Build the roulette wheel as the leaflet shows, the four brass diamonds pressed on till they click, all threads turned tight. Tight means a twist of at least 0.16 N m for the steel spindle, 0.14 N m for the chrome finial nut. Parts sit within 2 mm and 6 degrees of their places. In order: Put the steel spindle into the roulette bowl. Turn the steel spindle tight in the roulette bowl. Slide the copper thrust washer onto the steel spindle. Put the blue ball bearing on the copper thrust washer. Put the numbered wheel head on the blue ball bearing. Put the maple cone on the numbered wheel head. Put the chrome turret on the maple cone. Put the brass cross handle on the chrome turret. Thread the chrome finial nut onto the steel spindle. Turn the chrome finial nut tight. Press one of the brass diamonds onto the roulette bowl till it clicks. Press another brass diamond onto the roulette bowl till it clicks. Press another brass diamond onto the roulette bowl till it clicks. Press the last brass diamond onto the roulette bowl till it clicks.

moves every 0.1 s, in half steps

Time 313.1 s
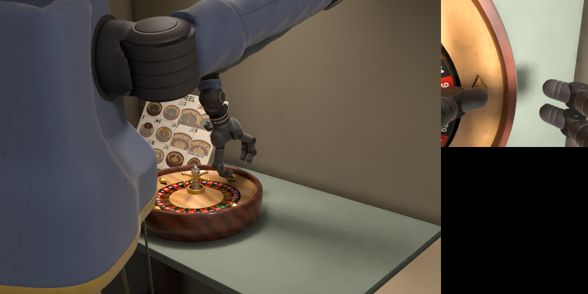C518 R509652668529592526569461561058t500459667i515540668m485540668e561509602

R492426465510500503500t500489499e531458458
R495418443513496510500t500514497e560460427
R497424429516496514500t500520496
R495430425518496516500t500516497
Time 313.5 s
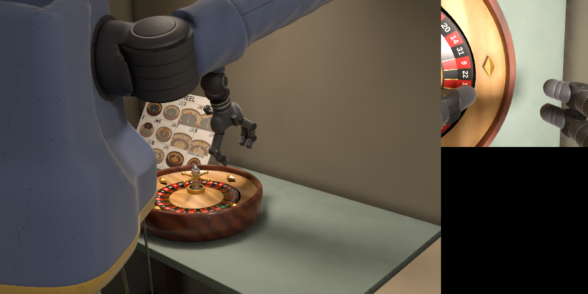C518 R508635658523591535571460558069t500449669i515541669m485541669e572500588

R495432427516494516500t500509498
R495434427516494516500
R493436429516496516500e576504374
R492438433514496516500e568510375
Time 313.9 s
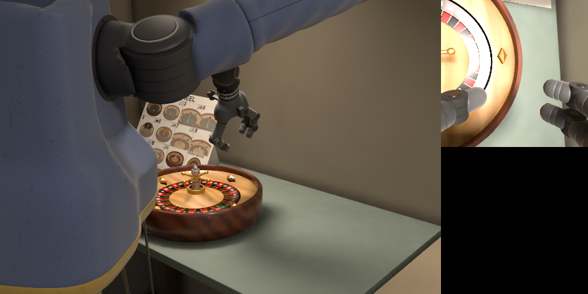C518 R507620642510587548573461556060t500458667i515541669m485541669e588499563

R493450445510496513500e556518392
R495464461507496509500
R496482481503498504500
R497494496
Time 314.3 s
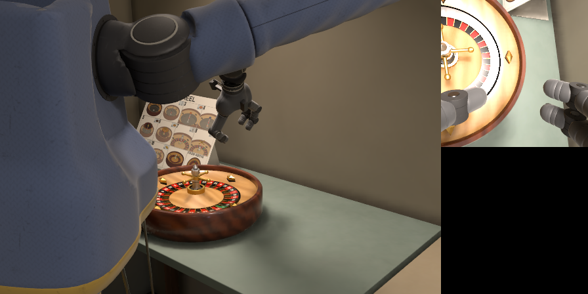C518 R506612633503585553575463555060t500458667i515541669m485541669e596501547

hold
hold
hold
hold
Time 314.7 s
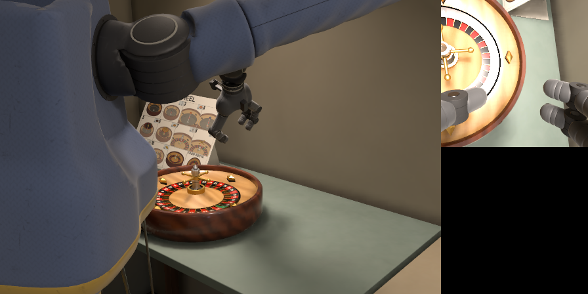C518 R506612633503585553575463555060t500458667i515541669m485541669e596501547

hold
R496498498
hold
hold
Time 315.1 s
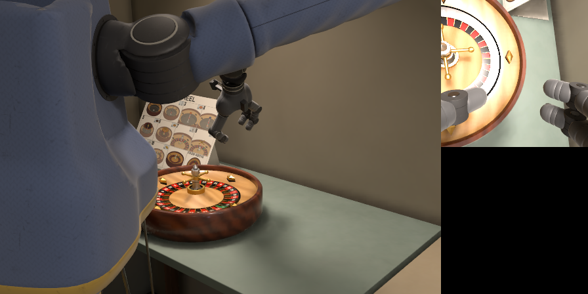C518 R506612633503585553575463555060t500458667i515541669m485541669e596501547

hold
hold
hold
hold
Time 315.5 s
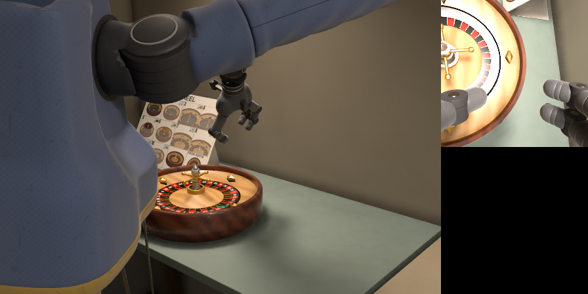C518 R506612633503585553575463555060t500458667i515541669m485541669e596501547

done
